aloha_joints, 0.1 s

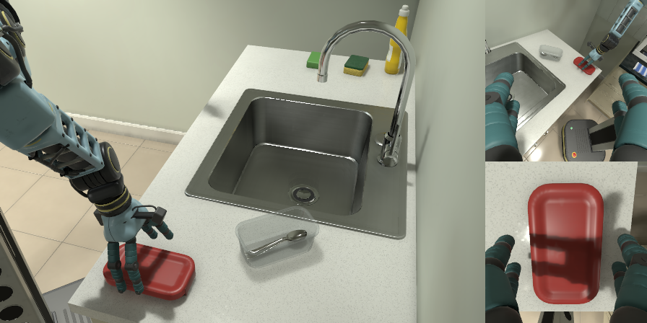R joints 15 114 -78 141 -157 40 28, 210 -423 962, 19 -18 -96, -71 -71 -1, 112, tips 19 -65 131, 19 65 131, -19 65 131, -19 -65 131. L joints 70 32 -39 81 -61 90 -125, 496 54 1347, -18 -87 -46, -97 8 24, 112, tips 19 66 131, 19 -66 131, -19 -66 131, -19 66 131. Torso joints 861. Camera 118 -992 1626, 37 69 -62, 88 -47 -1
[1.224, 0.560, -0.686, 1.422, -1.068, 1.565, -2.177, 1.00, 0.019, 0.066, 0.131, 0.019, -0.066, 0.131, -0.019, -0.066, 0.131, -0.019, 0.066, 0.131, 0.255, 1.989, -1.368, 2.465, -2.739, 0.694, 0.487, 1.00, 0.019, -0.065, 0.131, 0.019, 0.065, 0.131, -0.019, 0.065, 0.131, -0.019, -0.065, 0.131, 0.861]

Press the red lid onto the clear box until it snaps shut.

[1.225, 0.560, -0.686, 1.421, -1.068, 1.565, -2.177, 1.00, 0.019, 0.066, 0.131, 0.019, -0.066, 0.131, -0.019, -0.066, 0.131, -0.019, 0.066, 0.131, 0.249, 1.907, -1.393, 2.407, -2.790, 0.712, 0.512, 0.97, 0.019, -0.063, 0.131, 0.019, 0.063, 0.131, -0.019, 0.063, 0.131, -0.019, -0.063, 0.131, 0.861]
